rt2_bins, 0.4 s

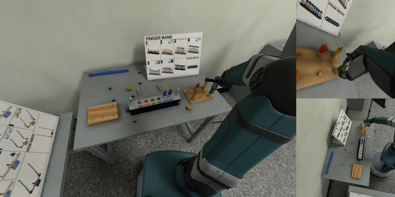R 539 -195 870, 0 0 -100, 92 -40 0, 15, tips 15 25 124, 15 68 126, 6 43 74. Base. Head 5 53. Camera 15 179 1424, 60 5 -79, 8 -100 0

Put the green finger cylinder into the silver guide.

0 128 128 124 128 128 128 218 128 130 128 128 126 128 128 128 128 128 128 128 128 128
